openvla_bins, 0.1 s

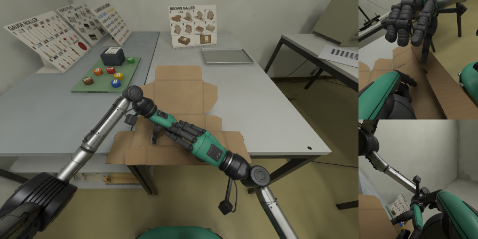R 4 73 428, -64 -14 76, -56 -59 -58, 95, tips 16 -4 125, 21 106 124, 4 106 126, -13 107 122, -28 103 103. L -46 86 525, -1 80 60, -100 0 0, 63, tips 14 6 124, 14 -100 125, 6 -43 75, -10 -40 66, -21 -39 60. Base. Head 0 34. Camera 1186, 0 -66 -75

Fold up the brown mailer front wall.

128 128 129 128 128 128 255 128 127 128 128 128 128 128 128 128 128 128 128 128 128 128 128 128 128 128 128 128 126 128 128 128 128 128 129 128 128 128 128 128 128 128 128 128 128 128 128 128 128
